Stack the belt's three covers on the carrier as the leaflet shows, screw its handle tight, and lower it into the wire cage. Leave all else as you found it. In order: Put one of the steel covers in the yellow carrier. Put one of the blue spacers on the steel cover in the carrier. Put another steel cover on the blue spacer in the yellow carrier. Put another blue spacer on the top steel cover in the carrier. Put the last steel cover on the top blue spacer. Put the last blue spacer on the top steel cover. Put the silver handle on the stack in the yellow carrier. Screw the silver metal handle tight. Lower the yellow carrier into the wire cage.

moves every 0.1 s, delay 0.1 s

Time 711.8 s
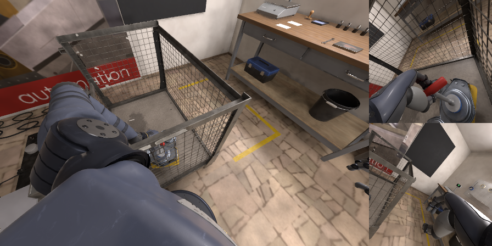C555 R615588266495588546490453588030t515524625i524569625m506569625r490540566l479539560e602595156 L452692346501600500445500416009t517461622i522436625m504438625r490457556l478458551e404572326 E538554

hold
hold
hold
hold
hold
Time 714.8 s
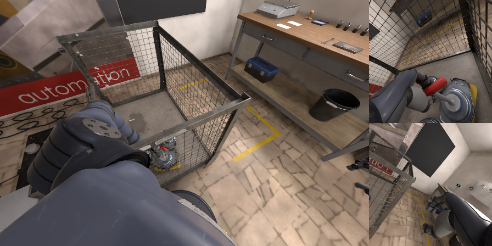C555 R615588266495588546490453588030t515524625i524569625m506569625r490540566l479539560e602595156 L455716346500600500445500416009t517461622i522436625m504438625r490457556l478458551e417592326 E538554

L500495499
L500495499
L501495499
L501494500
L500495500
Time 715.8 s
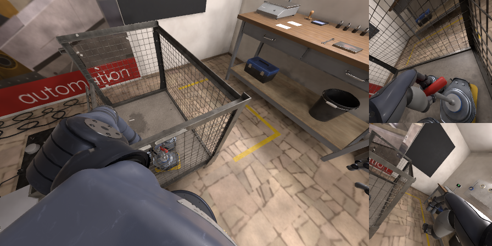C555 R615588266495588547490453588030t515524625i524569625m506569625r490540566l479539560e602595156 L454722346500600500445500416009t517461622i522436625m504439625r490457556l478458551e420597325 E538554

L502500499e501501500
L503502499e502503499
L504503499e503504499
L505504499t504468481m502513492e504504499
L500490500501500500500
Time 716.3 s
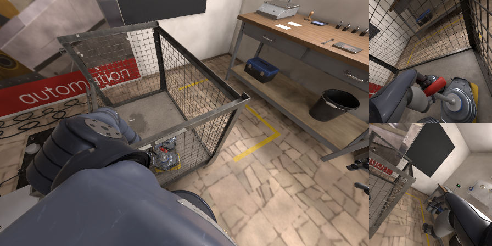C555 R615589266495588547490453588030t515524625i524569625m506569625r490540566l479539560e602596157 L453723347500600501445501416006t517462622i521440624m504441623r490457556l478458551e421599325 E538554

hold
hold
hold
R501500497 L501492499
hold
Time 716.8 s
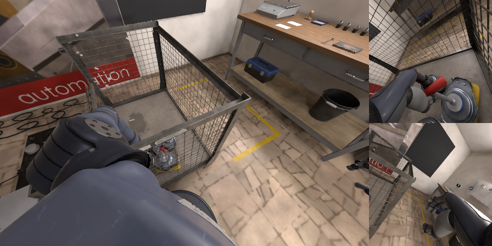C555 R615588266495588547490453588030t515524625i524569625m506569625r490540566l479539560e602595156 L453723346499600502446501416007t518461622i522439624m506440624r490457556l478458551e421598324 E538554

hold
L501495500499500499500
L501498500498500499500
L502499500498500499500
L502510500498500500500t501476488i499512495m499511494
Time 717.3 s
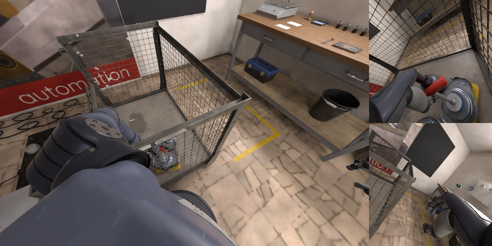C555 R615589266495588547490453588030t515524625i524569625m506569625r490540566l479539560e602596157 L453723347500600501446500416007t518462622i522439624m506440623r490457556l478458551e421598325 E538554

Lt500491497i500504499m500504499
Lt499499500i500497501m500497502
Lt499500499i500495501m501495502
Lt499501499i500494501m500495501
L499502498t499501499i500494500m500495500
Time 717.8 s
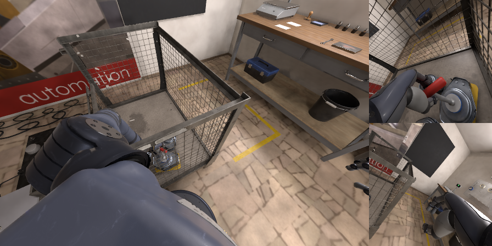C555 R615589267495588547490453588030t515524625i524569625m506569625r490540566l479539560e601596157 L453725347500600500446500416012t519466623i522439624m506439623r490457556l478458551e422600324 E538554

Lt498513501i500487501m500487501r500502504l501502502
L498501497t497517501i501489501r500501503l501503503
Lt497515502r500502506l500501504
Lt498505501m500497501r500501504l500501503
L499499498r500500504
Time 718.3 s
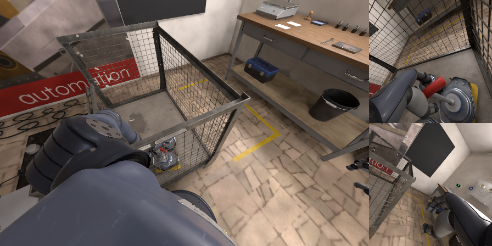C555 R615589267495588547490453588030t515524625i524569625m506569625r490540566l479539560e601596157 L453725347500600499446499416040t517481624i523426625m506426624r490458559l479461553e422600324 E538554

L500491498i500499500r500500503l500500502
L500483499l501500502
L500475501r500500502
L500471501r500500502l500500502e487474510
L501470501r500501501l500500502
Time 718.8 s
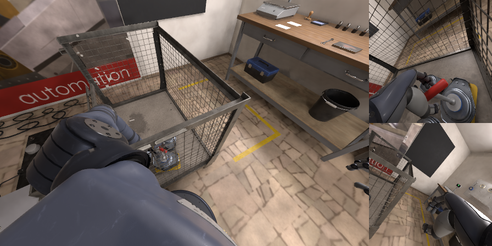C555 R615589267495588547490453588030t515524625i524569625m506569625r490540566l479539560e601596157 L453719347500600499446499416044t515483624i523424625m506424625r490459565l479461558e418595326 E538554

L502470503r500501501
L505470508500499500500
L509469514500497500500
L514467521500496499500
L517464527500495499500
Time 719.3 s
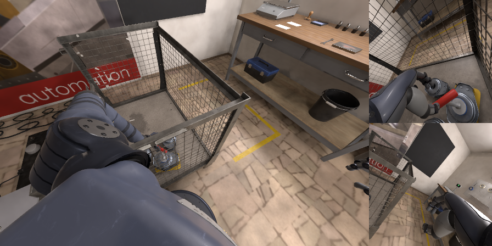C555 R615589267495588547490453588030t515524625i524569625m506569625r490540566l479539560e601596157 L455703351500600499447499415044t515483624i523424625m506424625r490460566l479461559e411581330 E538554

L519462530500495500500e499475509
L520461531499495500500
L520461531499495500500
L520461530500495500500
L519459529500495500500
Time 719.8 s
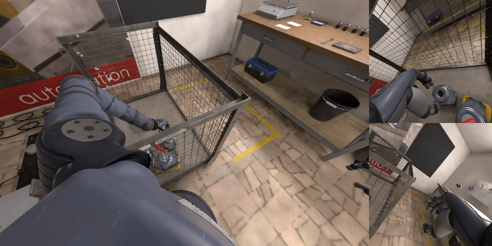C555 R615589267495588547490453588030t515524625i524569625m506569625r490540566l479539560e601596157 L466682366500600499456499410044t515483624i523424625m506424625r490460566l479461559e410568333 E538554

L520459526500495500500
L520458524500496500500
L521457522500496500500
L522456520500497500500e504485505
L522455518500498501500
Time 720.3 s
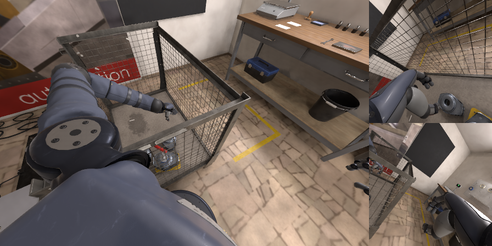C555 R615589267495588547490453588030t515524625i524569625m506569625r490540566l479539560e601596157 L477660380501600499463499407044t515483624i523424625m506424625r490460566l479461559e409560335 E538554

L523454518500498501500
L522455517500498500500
L522455516500498500500
L522455514500498500500
L522454509501499499500
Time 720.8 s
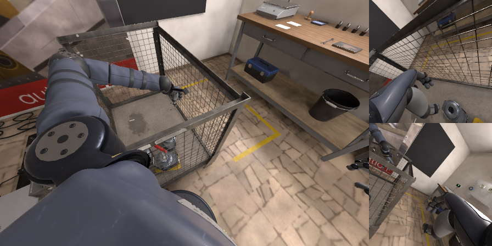C555 R615588267495588547490453588030t515524625i524569625m506569625r490540566l479539560e602596157 L489635389500600499467499406044t515483624i523424625m506424625r490460566l479461559e412553337 E538554

L521454504502500499500e506487503
L519455498503501499500e504486502
L520455492503502499500
L519456486504503498500
L519455481505504498500
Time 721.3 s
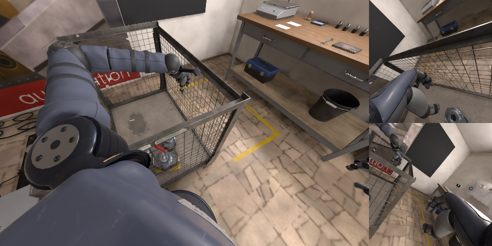C555 R615589267495588547490453588030t515524625i524569625m506569625r490540566l479539560e601596157 L500611390502600503467503406044t515483624i523424625m506424625r490460566l479461559e415547339 E538554

L518456478505505498500
L519456477505505498500
L519456477505505498500e504486501
L518455477505505498500
L518456477505505497500
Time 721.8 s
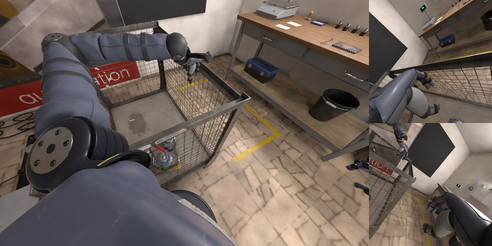C555 R615589267495588547490453588030t515524625i524569625m506569625r490540566l479539560e601596157 L510587379507599512459514410044t515483624i523424625m506424625r490460566l479461559e416542339 E538554

L517458478505505497500
L515463481504504498500
L513469484503504499500
L510477488502503499500
L507484492502502499500e505490500
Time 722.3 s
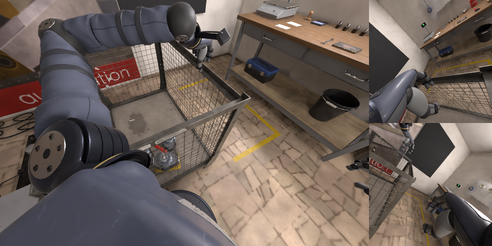C555 R615589267495588547490453588030t515524625i524569625m506569625r490540566l479539560e601596157 L519565369512597520453523415044t515483624i523424625m506424625r490460566l479461559e420535340 E538554

L503492496
hold
hold
hold
L500500500
hold
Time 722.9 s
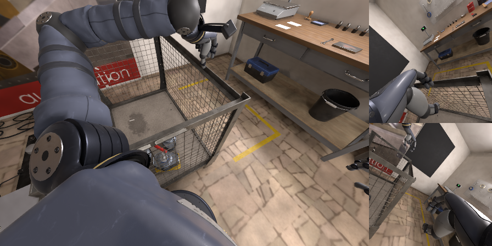C555 R615589267495588547490453588030t515524625i524569625m506569625r490540566l479539560e601596157 L520561366513597521451525416044t515483624i523424625m506424625r490460566l479461559e421533340 E538554

L500500500
L499501501
hold
L500501500
hold
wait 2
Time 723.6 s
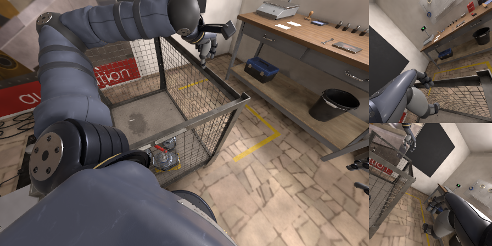C555 R615589267495588547490453588030t515524625i524569625m506569625r490540566l479539560e601596157 L520562367513597521451525416044t515483624i523424625m506424625r490460566l479461559e421533340 E538554

hold
hold
hold
hold
hold
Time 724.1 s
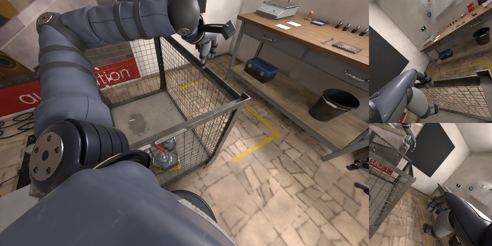C555 R615589267495588547490453588030t515524625i524569625m506569625r490540566l479539560e601596157 L520562367513597521451525416044t515483624i523424625m506424625r490460566l479461559e421533340 E538554

done
